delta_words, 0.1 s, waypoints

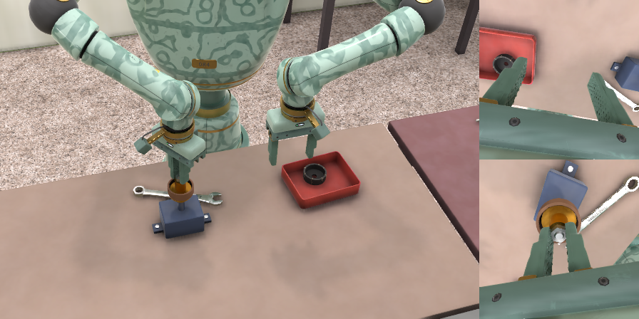R -98 1026 1004, 0 100 0, -78 0 63, 16. L 142 975 1021, 0 100 0, -96 0 -29, 73. Base. Camera 1192, 2 70 72, 100 -3 0

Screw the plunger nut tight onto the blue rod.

R up 1 away 1 cw 52 close 16 L away 1 tipaway 0 B499501500
